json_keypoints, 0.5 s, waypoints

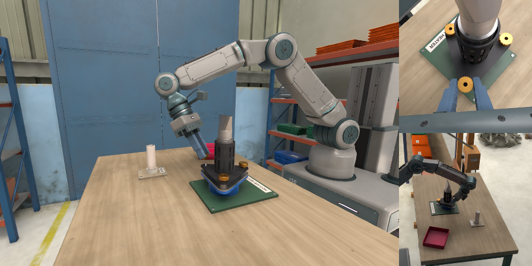R 573 -61 101, -36 36 -86, 71 70 0, 23. Camera 797 420 270, -39 -90 -20, -91 40 0
{"arm": {"points": [616.2, -104.1, 203.7, 557.5, -75.9, 100.6, 588.3, -45.3, 100.5]}}

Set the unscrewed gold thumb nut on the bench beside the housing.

{"arm": {"points": [585.0, -164.2, 143.0, 526.8, -136.6, 40.1, 551.8, -109.0, 40.1]}}
